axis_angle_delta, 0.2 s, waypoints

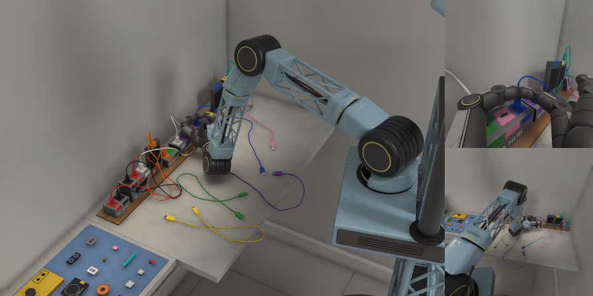R 773 -447 910, 53 -84 9, -85 -53 0, 0, tips 0 -12 159, 30 114 165, 0 7 161, -30 115 165. Base. Camera 116 1435 2290, 22 -76 -61, -96 -27 -2

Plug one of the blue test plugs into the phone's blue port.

position: 0.0 0.0 0.0; gripper: 0.0; thumb: 0.0 0.8 -0.5; index: 0.0 -0.2 0.2; middle: 0.0 -1.3 -0.8; ring: 0.0 -0.4 0.3
base: 0.0 0.0 0.0
